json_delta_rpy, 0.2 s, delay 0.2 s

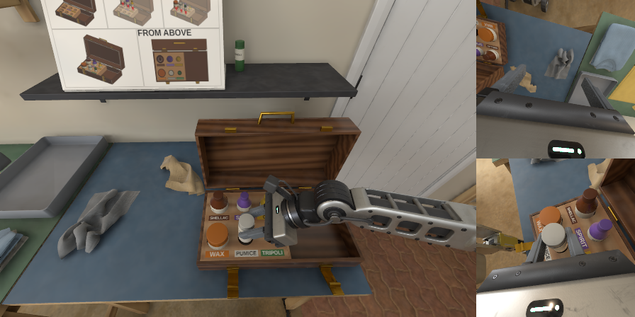R 323 -19 127, 10 73 -67, 99 -12 1, 38. L 292 385 382, 0 0 -100, -3 100 0, 110. Base. Head 0 45. Camera 121 0 559, 71 0 -71, 0 -100 0

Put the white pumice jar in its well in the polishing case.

{"right": {"position": {"x": 0.0, "y": 0.1, "z": -0.6}, "grip": 0.31}}
